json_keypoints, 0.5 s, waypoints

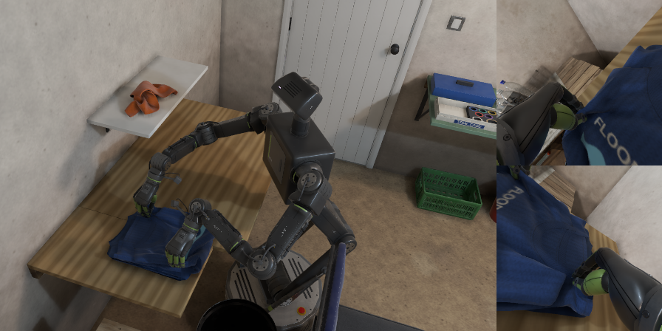R 597 -80 60, 3 2 -100, 76 65 4, 0, tips 15 42 124, 22 51 126, 5 50 125, -13 47 122, -28 49 109. L 536 201 88, 11 10 -99, -77 -62 -15, 0, tips 16 -38 125, 21 -54 127, 4 -51 127, -13 -47 122, -28 -49 109. Base. Camera 628 1110 1327, -27 -71 -65, -95 29 7
{"right": {"points": [593.3, -82.5, 180.3, 589.2, -86.3, 60.0, 604.4, -73.3, 60.8], "thumb": [15.1, 42.0, 124.0], "index": [21.8, 51.2, 125.9], "middle": [4.9, 50.3, 125.3], "ring": [-12.7, 46.5, 122.0], "little": [-27.6, 49.0, 109.3]}, "left": {"points": [522.8, 188.7, 206.2, 528.6, 194.5, 86.0, 544.0, 206.9, 89.0], "thumb": [15.8, -38.3, 125.4], "index": [21.0, -53.9, 126.5], "middle": [4.1, -50.9, 127.0], "ring": [-12.8, -47.1, 122.2], "little": [-27.9, -48.5, 109.3]}, "base": [0.0, 0.0, 0.000]}

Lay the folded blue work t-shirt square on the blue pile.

{"right": {"points": [597.1, -79.5, 179.0, 593.6, -82.4, 58.7, 608.3, -68.9, 59.6], "thumb": [22.1, 84.7, 96.5], "index": [17.8, 23.9, 111.2], "middle": [5.0, 37.4, 117.6], "ring": [-12.7, 46.4, 122.0], "little": [-27.7, 49.0, 109.3]}, "left": {"points": [523.2, 188.9, 205.9, 529.0, 194.6, 85.7, 544.4, 207.0, 88.7], "thumb": [22.2, -86.5, 95.7], "index": [18.7, -26.2, 112.2], "middle": [5.3, -34.1, 117.3], "ring": [-12.6, -46.6, 122.0], "little": [-27.8, -48.5, 109.3]}}
